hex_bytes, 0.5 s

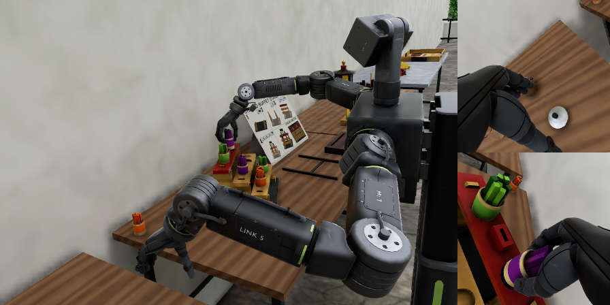R -47 501 1431, 0 100 0, -94 0 -35, 34, tips 13 13 105, 18 60 105, 3 60 105, -10 54 102, -23 56 92. L -161 477 620, 0 100 0, 91 0 -42, 81, tips 13 10 103, 18 -89 104, 3 -90 105, -11 -90 102, -24 -88 86. Base. Camera 728, -3 36 93, 100 9 0

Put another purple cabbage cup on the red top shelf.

7F88028DA7F47BD7FFC46800800800800800800800800800800800800800800800800800800800800800000800800800800800800800800800800800800800800800800800800
